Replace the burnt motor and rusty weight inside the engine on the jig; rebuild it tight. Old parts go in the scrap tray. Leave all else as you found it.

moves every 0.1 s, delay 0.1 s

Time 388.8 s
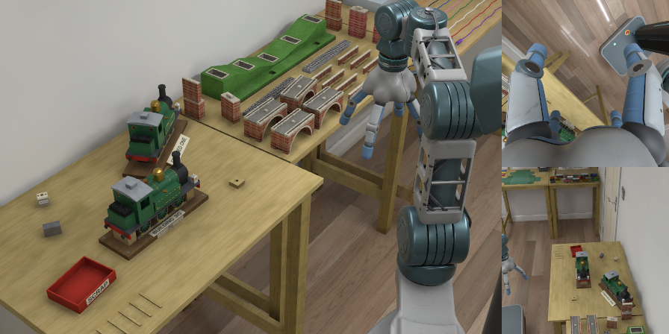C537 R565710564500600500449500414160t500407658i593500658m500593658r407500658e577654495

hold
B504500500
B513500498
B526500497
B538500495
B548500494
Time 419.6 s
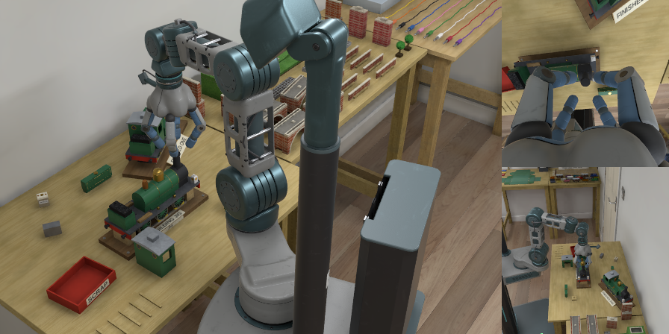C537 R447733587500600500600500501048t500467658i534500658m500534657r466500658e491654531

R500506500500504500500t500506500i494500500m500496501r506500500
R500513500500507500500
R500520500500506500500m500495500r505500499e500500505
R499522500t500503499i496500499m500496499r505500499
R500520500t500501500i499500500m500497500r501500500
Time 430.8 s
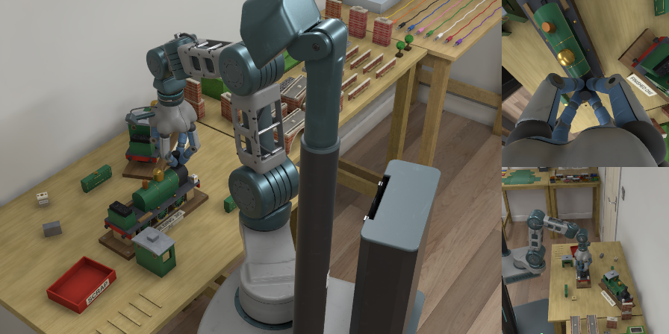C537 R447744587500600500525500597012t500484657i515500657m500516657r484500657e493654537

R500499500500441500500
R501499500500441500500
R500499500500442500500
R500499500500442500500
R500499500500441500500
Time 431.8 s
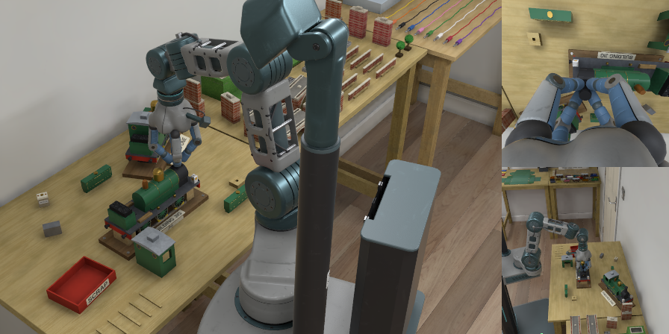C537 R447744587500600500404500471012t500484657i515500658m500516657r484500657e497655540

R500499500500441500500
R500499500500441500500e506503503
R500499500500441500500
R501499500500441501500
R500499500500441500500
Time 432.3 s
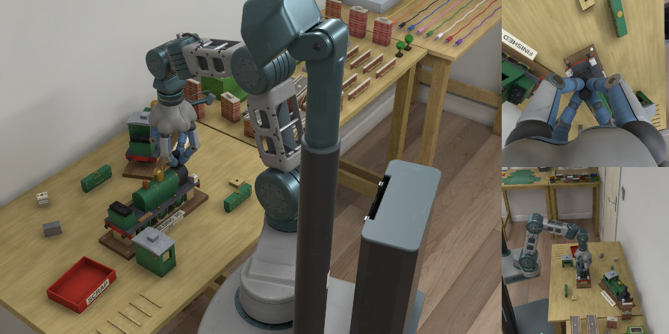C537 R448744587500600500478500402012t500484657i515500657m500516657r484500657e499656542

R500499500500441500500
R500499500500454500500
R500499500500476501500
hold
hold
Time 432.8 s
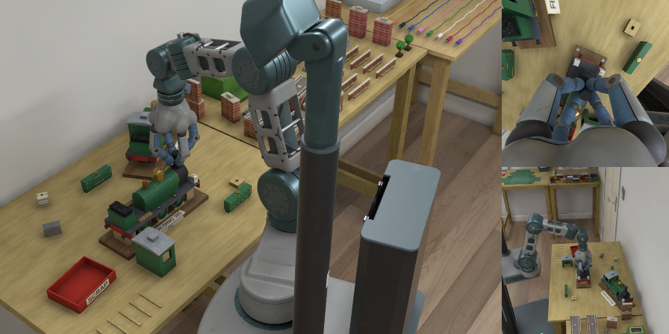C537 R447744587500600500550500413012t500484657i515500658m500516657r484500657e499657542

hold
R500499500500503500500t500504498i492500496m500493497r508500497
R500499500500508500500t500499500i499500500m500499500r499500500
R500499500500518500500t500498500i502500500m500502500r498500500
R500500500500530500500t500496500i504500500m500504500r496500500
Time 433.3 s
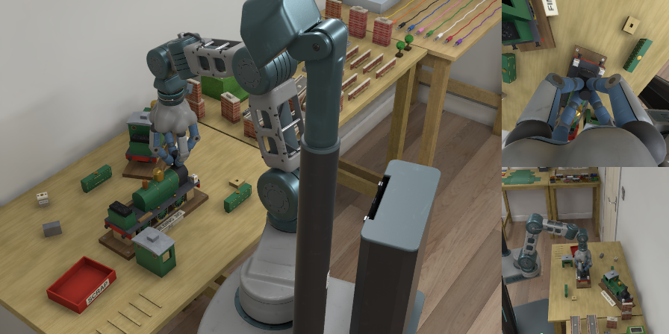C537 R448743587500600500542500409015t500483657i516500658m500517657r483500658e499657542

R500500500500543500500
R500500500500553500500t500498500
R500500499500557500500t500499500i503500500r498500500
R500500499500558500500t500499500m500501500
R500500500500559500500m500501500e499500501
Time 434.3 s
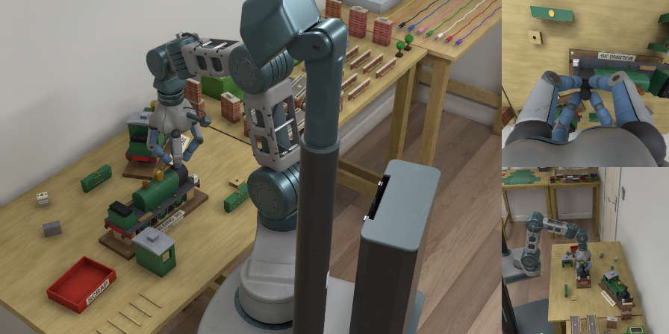C537 R447743587500600501401500489023t500479657i522500658m500521657r479500658e498655540

R500500500500559500500
R500499500500559500500
R500500500500558500500e499500499
R500500500500558500500
R500500500500559501500
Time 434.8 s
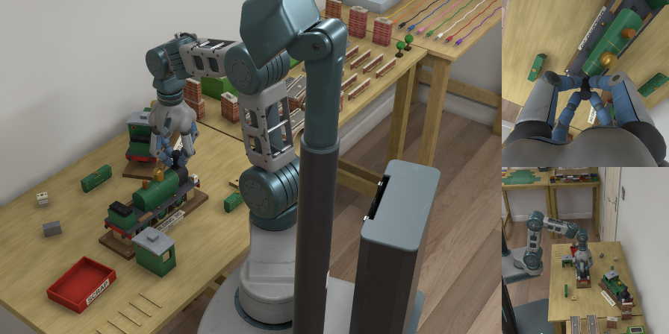C537 R448744587501600500442500581023t500479657i522500658m500521657r478500658e496655539

R499499500500559501500
R500500500500558500500
R501500500500558500500
R500500500500559500500
R500500499500559500500e496500497
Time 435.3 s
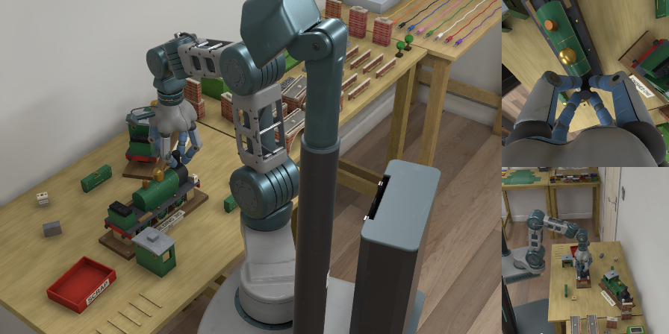C537 R448743587500600500541500591023t500479657i522500658m500521657r478500658e494654537

R500500500500559500500
R500500500500559500500
R499500500500558500500
R499500500500558500500
R501499500501559500500e495499494
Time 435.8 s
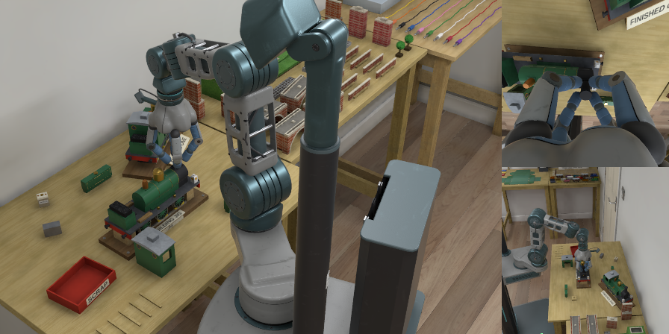C537 R447744587500600500600500509023t500479657i522500658m500521657r478500658e490654535

R501500500501555500500
R500500500500535500500
R499500500500514500500
hold
hold
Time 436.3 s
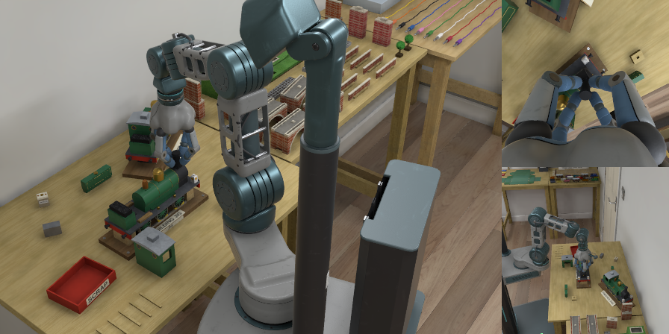C537 R447743587500600500585500448023t500479657i522500658m500521657r478500658e488654533

hold
hold
R500500500500499500500t500504501i494500500m500495501r505500500
R500500499500497500500m500495501
R500500500500495500500t500505500i494500500m500495500r505500500
R500500500500492500500t500506500i494500500m500494500r506500500
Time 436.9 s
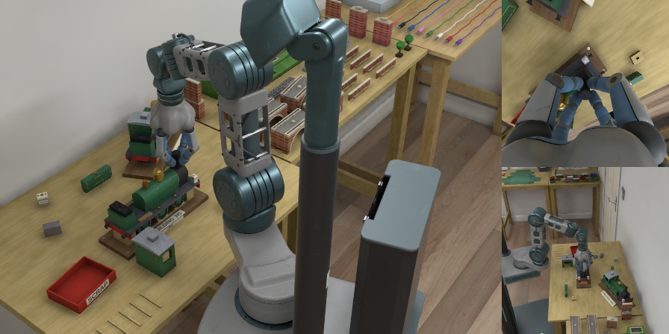C537 R447743587500600500587500450016t500482658i518500658m500517658r482500658e488654532

R500500500500484500500t500501499i498500499m500498499r501500499
R500500500500474500500t500504497i493500496m500492496r507500496
R500500500500460500500t500508495i487500492m500486492r512500493
R500500500500449500500t500511495i483500491m500483491r516500492
R500499500500443500500
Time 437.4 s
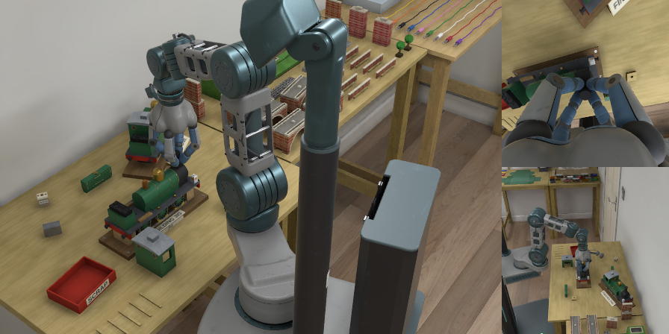C537 R448744587500600500600500495012t500484657i516500658m500515658r484500657e489654533

R500499500500441500500e509501508
R500499500500441500500
R500499500500441500500
R500499500500441500500
R500499500500441500500
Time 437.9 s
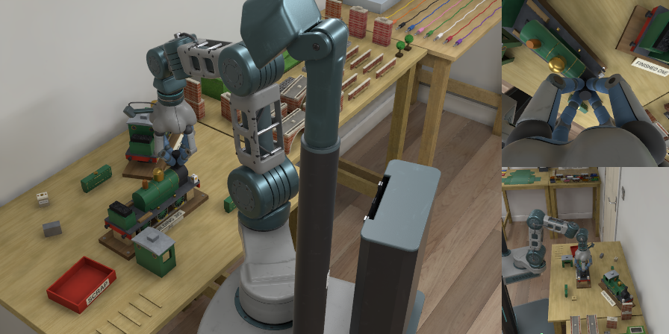C537 R447743587500600500554500584012t500484657i516500658m500515658r484500657e493654536

R500499500500441500500
R500499500500441500500
R500499500500441499500
R500499500500442499500
R500499499500442500500e506502505
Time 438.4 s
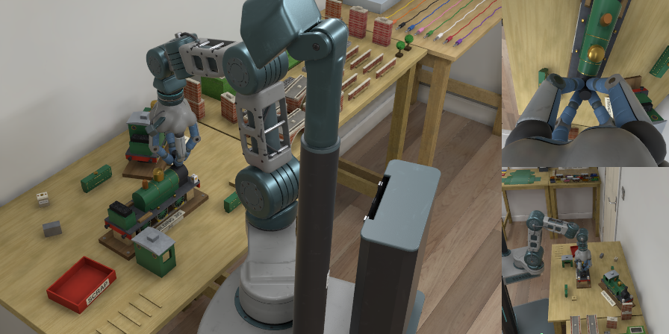C537 R447743587500600500453500588012t500484657i516500658m500515658r484500657e495655538

R501499500500441500500
R501499500500441500500
R500499500500441500500
R500499500500441500500
R500499500500441500500
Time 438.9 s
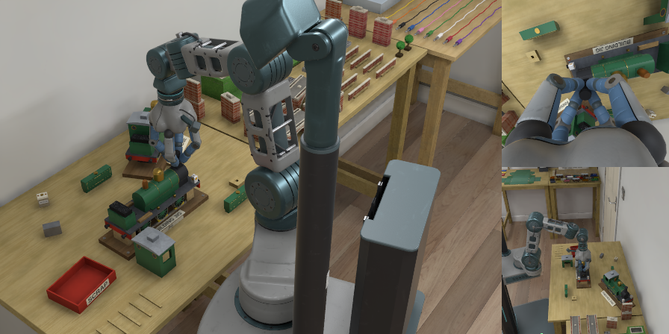C537 R447743587500600500400500503012t500484657i516500658m500515658r484500657e497655540

R500499500500441500500
R500499500500441500500
R500499500501441500500
R500499500501441500500
R500499500500441500500
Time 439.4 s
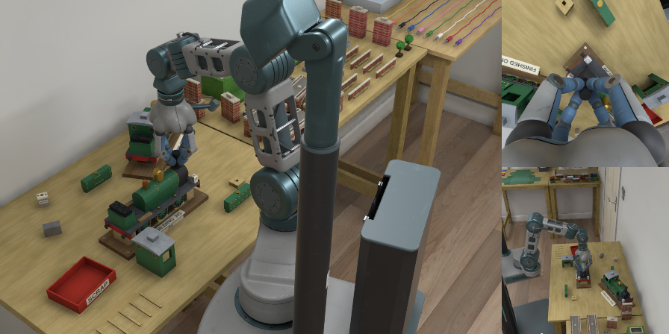C537 R447743587500600500449500414012t500484657i516500658m500515658r484500657e498656541

R500499500500441500500
R500499500500441500500
R500499500501445500500
R500499500500465500500
R500499500500486500500
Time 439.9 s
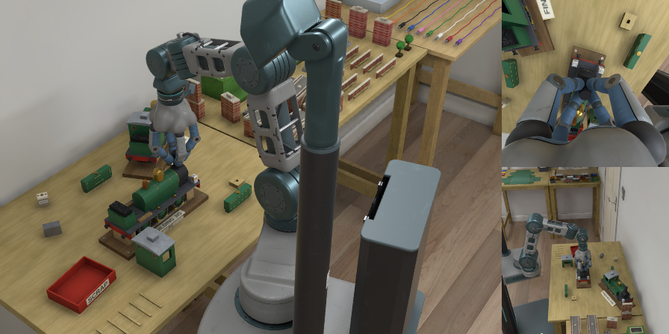C537 R448743587500600500544500410012t500484657i516500658m500515658r484500657e499656541

hold
hold
R500499500500504500500t500507497i488500494m500488494r511500494
R500499500500508500500t500502499i496500498m500496498r504500498e503502501
R500499500500518500500t500499500i501500500m500501500r499500500
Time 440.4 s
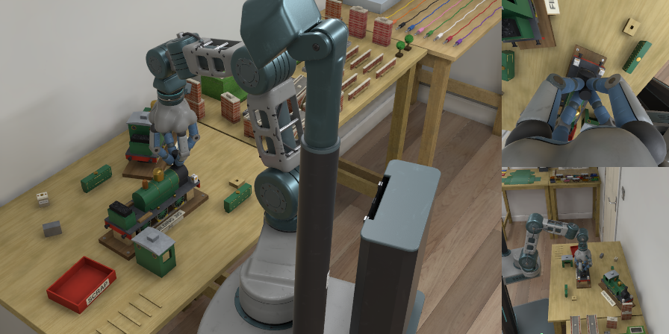C537 R448743587500600500546500411012t500484657i516500658m500515658r484500657e499656541

R500499500500529500500t500497500i503500500m500503500r497500500
R500500500500543500500t500495500i505500500m500505500r495500500
R500500500500553500500t500495499i505500499m500506499
R500500500500558500500t500497500m500504500
R500500500500558500500i501500500m500501500
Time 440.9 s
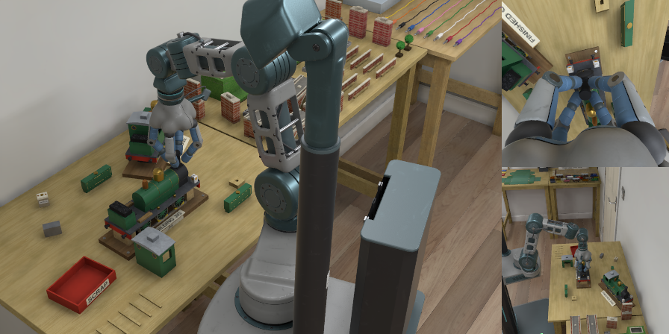C537 R448743587500600500480500402024t500478657i521500658m500522658r479500658e499656541

R500500500500558500500
R500500500500559500500
R500500499500559500500e500499500
R500500500500559500500
R501499500500559500500
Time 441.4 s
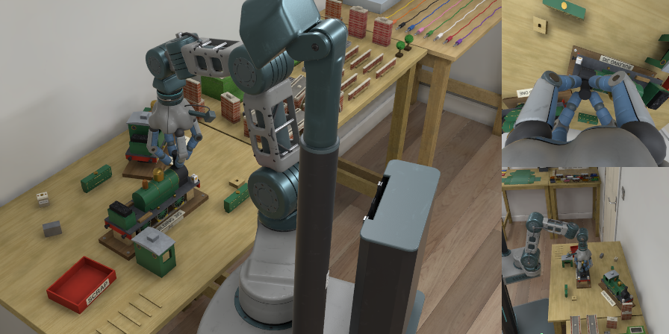C537 R447743587500600500405500469025t500478658i522500658m500522658r478500658e498656540

R500500500500558500500
R499500500500558500500
R500500500500559501500
R500500500500559501500
R500500500499559500500
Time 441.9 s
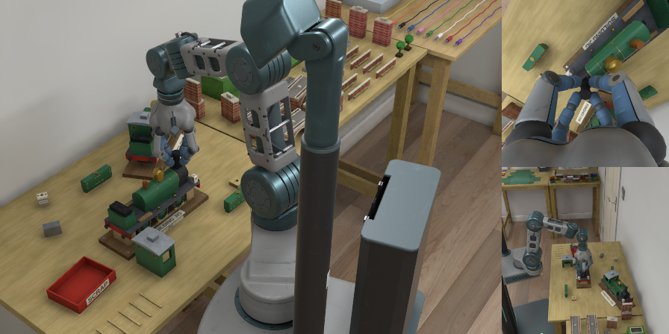C537 R448743587500600500426500567025t500478658i522500658m500522658r478500658e496655539

R500500500499558500500e498500499
R500500500500558500500
R501500500500559500500
R500500499500559500500
R499500500500559500500
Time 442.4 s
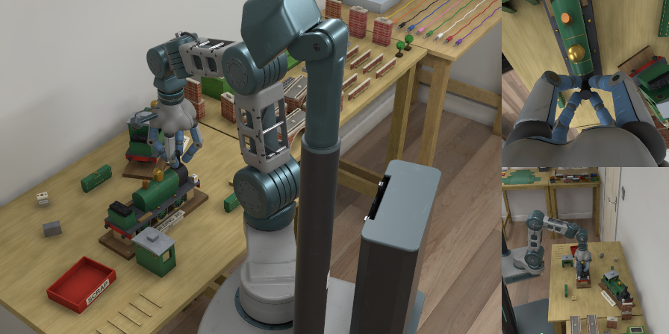C537 R448743587500600500522500598025t500478658i522500658m500522658r478500658e494655538

R500500500500559500500
R500500500500558500500e497499496
R500499500500558500500
R501500500500559500500
R500500500500559500500
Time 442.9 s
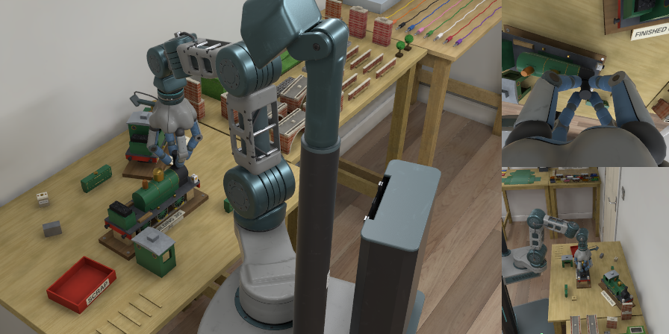C537 R448743587500600500596500529025t500478658i522500658m500522658r478500658e492654535

R499500500500558500500
R500500500500554500500e495500495
R500500500500535499500
R500500500500514499500
hold
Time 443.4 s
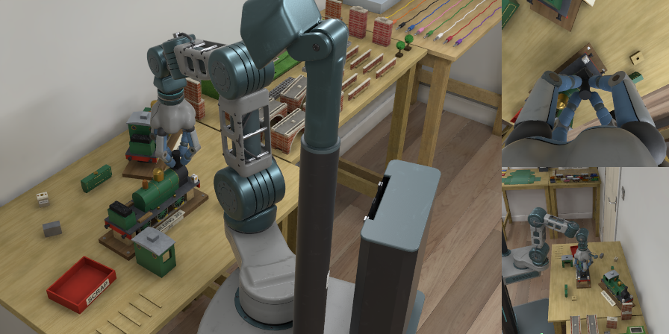C537 R448743587500600500586500449025t500478658i522500658m500522658r478500658e488654533

hold
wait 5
Rt500505500i494500500m500494500r506500500
R500500500500498500500
R500500500500496500500t500505500i494500500m500494500r506500500
R500500500500492500500t500505500i494500500m500494500r506500500
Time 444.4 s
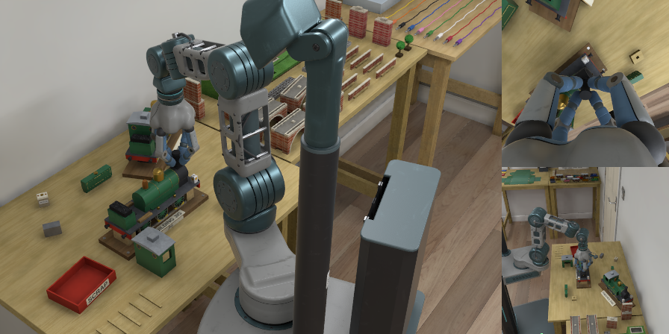C537 R447743587500600500586500450017t500481658i518500658m500518658r482500658e488654533

R500500500500484500500t500501500i498500499m500498499r502500499
R500501500500474500500t500504498i492500496m500492496r507500496
R500501500500460500500t500508495i487500492m500487492r513500492
R500500500500448500500t500510494i483500491m500483491r517500491
R500500500500443501500r516500492
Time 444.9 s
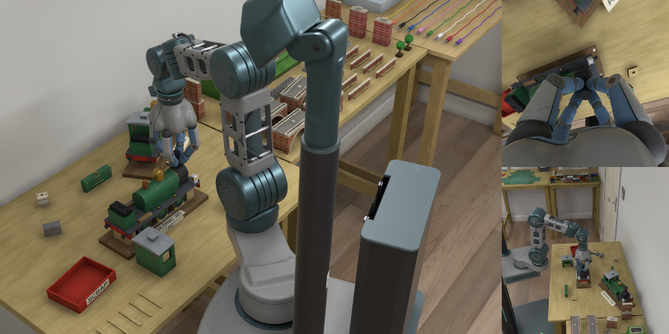C537 R448743587501600500599499486013t500484657i516500658m500516658r484500658e489654534

R500499500500441501500e510500507
R500499500500441500500
R500499500500441500500t500509496
R500499500500441500500
R500499500500441500500
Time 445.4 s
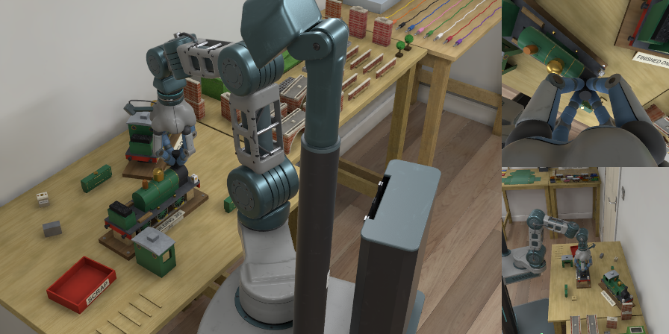C537 R448743587500600500562500578012t500484657i516500658m500515658r485500657e493654536

R500499500500441500500
R500499500500441500500
R500499500500441500500
R500499500500442500500e506502506
R500499500500442500500
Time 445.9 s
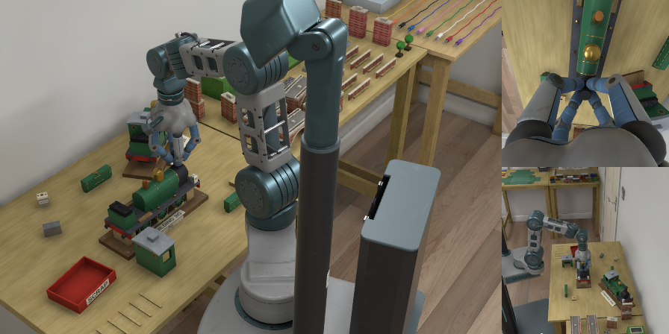C537 R447743587500600500462500593012t500484657i516500658m500515658r485500657e495655538

R500499500500441500500
R500499499500441499500
R500499499500441499500
R500499500500441500500
R500499500500441500500
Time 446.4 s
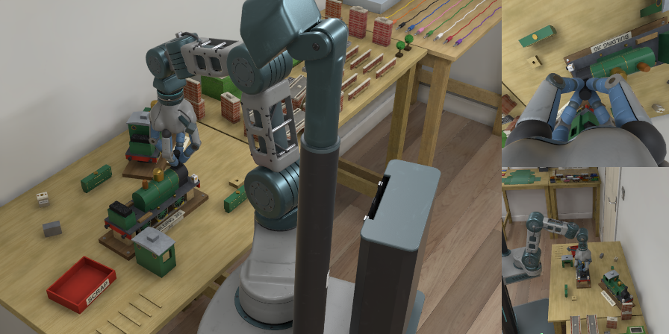C537 R447743587500600500401500513012t500484657i516500658m500515658r485500658e497655540

R500499500500441500500
R500499500500441500500
R500499500500441500500
R500499500501441500500
R500499500501441500500
